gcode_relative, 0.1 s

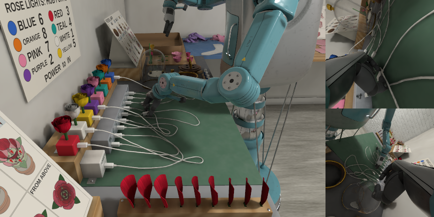R 398 -220 257, 24 -1 -97, 0 100 -1, 8, tips 18 31 107, 18 63 108, 6 43 74. L 488 123 1, 44 14 -89, -31 95 0, 9, tips 18 -30 106, 18 -64 108, 7 -44 74. Base. Camera 383 1013 512, 3 -88 -48, -100 -2 -3

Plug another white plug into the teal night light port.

T2 G91 G1 X0.0 Y0.0 Z0.0 A0.0 B0.0 C0.0 S3.9
T2 M100 (thumb) 0.1 -5.0 0.0
T2 M100 (index) 1.0 4.4 0.3
